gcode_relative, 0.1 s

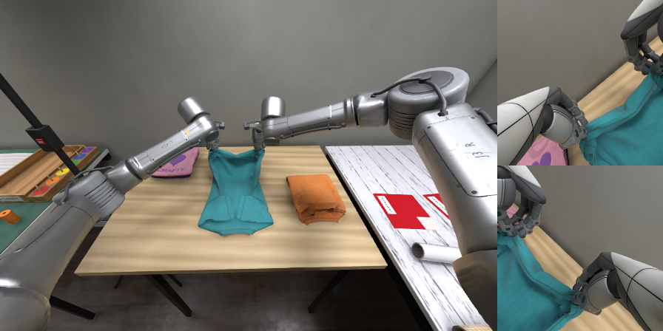R 779 -62 115, -3 -1 -100, 98 17 -3, 0, tips 18 47 132, 24 62 135, 7 62 134, -11 59 131. L 780 128 116, -2 0 -100, -100 10 2, 0, tips 18 -47 132, 25 -62 135, 6 -61 135, -11 -58 131. Base. Camera 142 -2 559, 76 -2 -65, -3 -100 0

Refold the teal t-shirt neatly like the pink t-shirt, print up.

T1 G91 G1 X6.5 Y-0.2 Z-9.1 A0.0 B0.2 C0.0 S0.0
T2 G91 G1 X6.6 Y-0.2 Z-8.9 A0.0 B0.5 C0.0 S0.0
